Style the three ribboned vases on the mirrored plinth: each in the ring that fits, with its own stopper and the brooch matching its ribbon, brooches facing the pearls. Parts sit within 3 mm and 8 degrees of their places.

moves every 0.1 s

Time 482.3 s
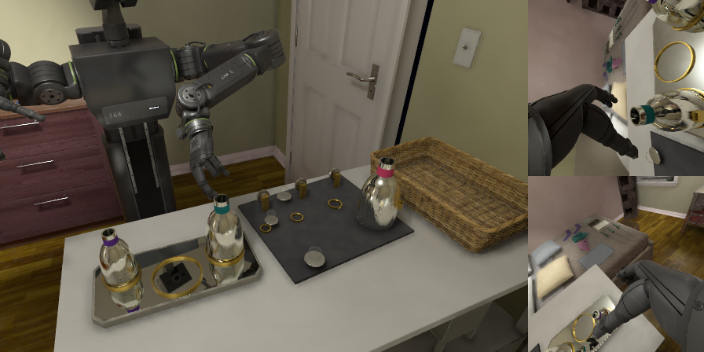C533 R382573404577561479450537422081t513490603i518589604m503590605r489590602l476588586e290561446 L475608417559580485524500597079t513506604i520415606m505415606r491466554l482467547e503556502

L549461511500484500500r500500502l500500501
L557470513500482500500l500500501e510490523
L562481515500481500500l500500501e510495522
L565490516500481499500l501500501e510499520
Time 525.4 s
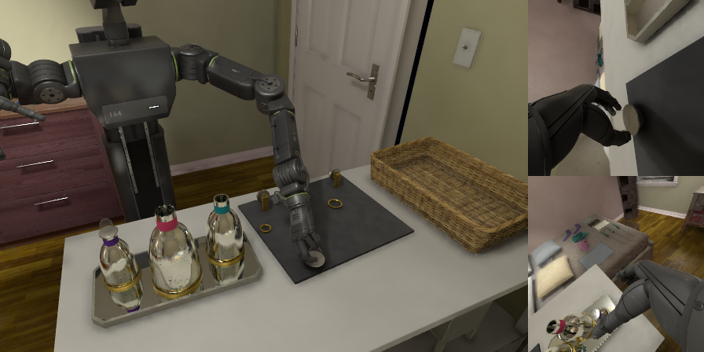C533 R382573404577561479450537422081t513490603i518589604m503590605r489590602l476588586e290561446 L531655405557579478536500593033t513484605i520438606m505439605r492466556l482467550e506589504

Lt500496500i500502500m500502500r500500499
Lt501491498i499502499m500503499r500500498l500500498
Lt501485496i499505498m500505497r500500497
L500497501m500507497l501500498
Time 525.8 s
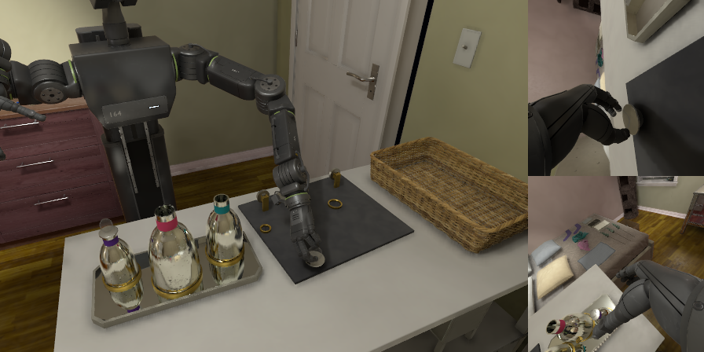C533 R382573404577561479450537422081t513490603i518589604m503590605r489590602l476588586e290561446 L531655405557579478536500593030t513481604i520438605m505439605r492466553l482467548e506589504

L499493501t501485496i499509498m500509497r500500498l501500498
L499488501m500509498r500500498
L499484502r500500498l500500498
L499483502r500500498l500500498
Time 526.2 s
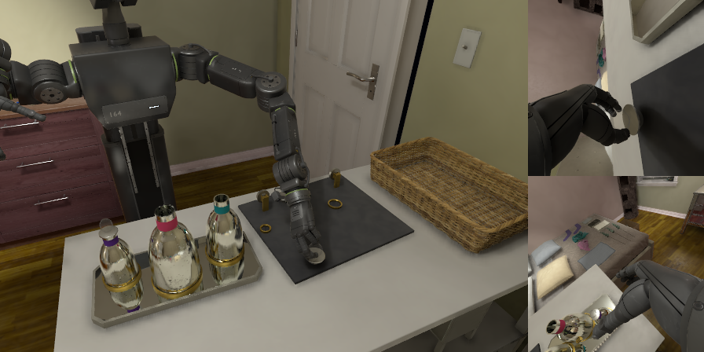C533 R382573404577561479450537422081t513490603i518589604m503590605r489590602l476588586e290561446 L531651405557579478536500593030t513482604i520439605m505440605r492466551l482467546e506588504

L500484502
L500488501t500485497r500500498l500500498
L500493501
hold
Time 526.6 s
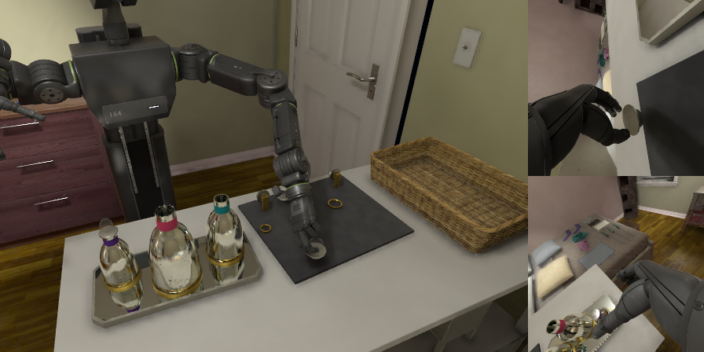C533 R382573404577561479450537422081t513490603i518589604m503590605r489590602l476588586e290561446 L531648405557579478536500593030t513482605i520440605m505440605r492466549l482467544e507585505

Li500507499r499499499l500499499
hold
hold
L497492502
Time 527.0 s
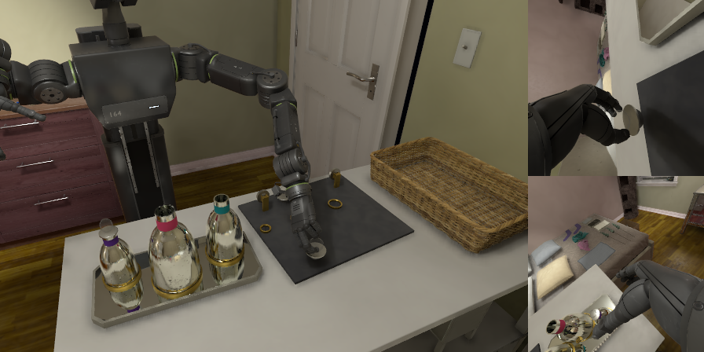C533 R382573404577561479450537422081t513490603i518589604m503590605r489590602l476588586e290561446 L531648405557579478536500593030t513482605i520440605m506440605r491466548l482466543e507585505

L493483502500501500500t501484496r500499499l500499499
L484470503500503500500
L475459504500505500500e508477511
L467451505500507501500e507470511
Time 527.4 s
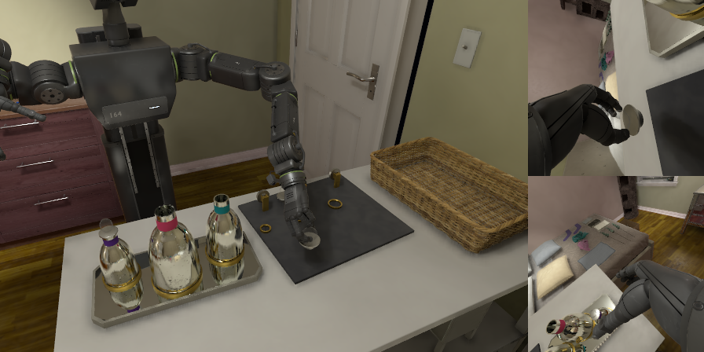C533 R382573404577561479450537421081t513490603i518589604m503590605r489590602l476588586e290561446 L525637406557579476539500592030t513482604i520440605m506440605r491465547l482465543e509581508

L461446505500508501500
L458444503500508500500
L456445501500508500500
L453448497500509500500
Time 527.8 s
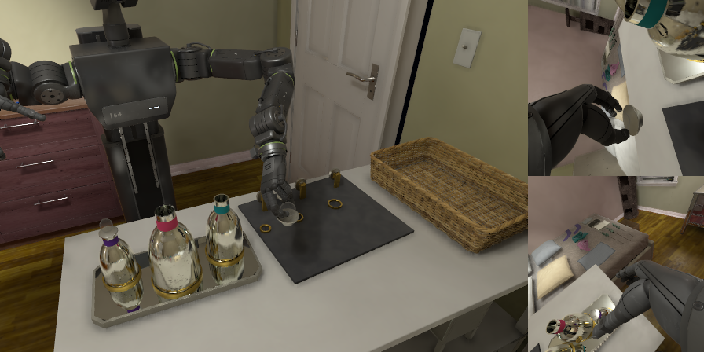C533 R382573404577561479450537421081t513490603i518589604m503590605r489590602l476588586e290561446 L511618406554579470548500588030t513482604i520440605m506440605r491465547l482465543e511571511

L449453494500509501500
L444460491500508500500e489479484
L440467489500507500500e485480478
L436474488500507500500e482481475
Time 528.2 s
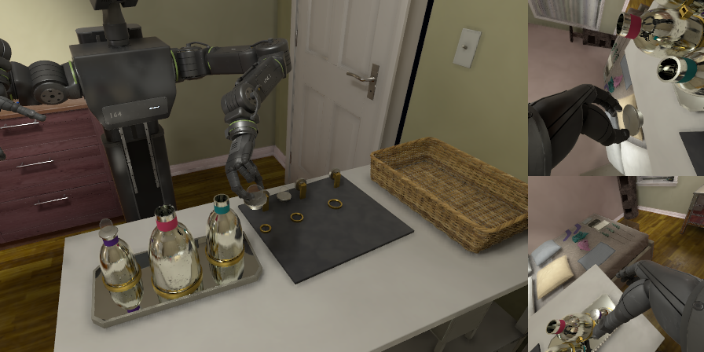C533 R382573404577561479450537422081t513490603i518589604m503590605r489590602l476588586e290561446 L492605402551579466556500583030t513482604i520440605m506440605r491465547l482465543e508563507

L434479488500507501500
L433482488500507501500
L434485488500506500500t502485497r500499500
L436487489500505500500
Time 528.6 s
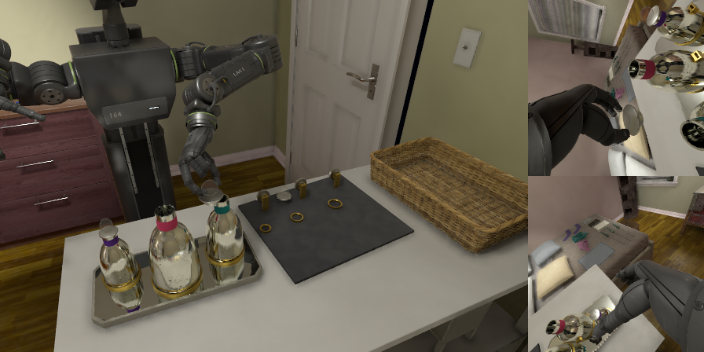C533 R382573404577561479450537422081t513490603i518589604m503590605r489590602l476588586e290561446 L469600398548579462562500579030t513482605i520440605m506440605r492464547l482465543e501559498

L440489490500504500500e473492472
L449491492500503500500e475493476
L458494494500503500500e478495480
L470498496e484498486
